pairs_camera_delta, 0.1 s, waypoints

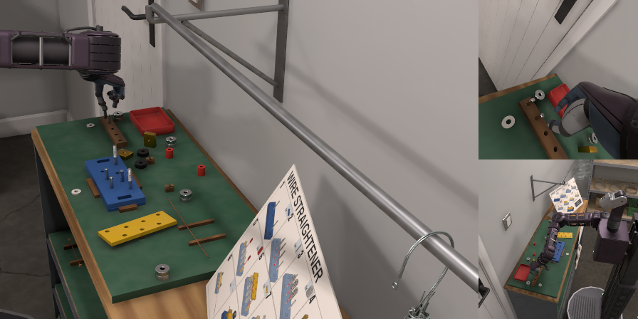R -339 -142 1825, -3 88 47, 71 -32 63, 8, tips 13 25 104, 13 54 106, 5 37 63, -8 34 56, -18 34 49. Base. Camera 841, 3 -88 -47

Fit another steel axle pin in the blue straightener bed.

position x=-2 y=+3 z=+3 rotation rx=+0.0 ry=-0.1 rz=+0.0 grip=+1 thumb thumb_x=+0 thumb_y=+1 thumb_z=+0 index index_x=+1 index_y=-1 index_z=+0 middle middle_x=+0 middle_y=-1 middle_z=-1 ring ring_x=+0 ring_y=+0 ring_z=+0 little little_x=+0 little_y=+0 little_z=+0 | base forward=+0 left=+0 turn_left=+0.0
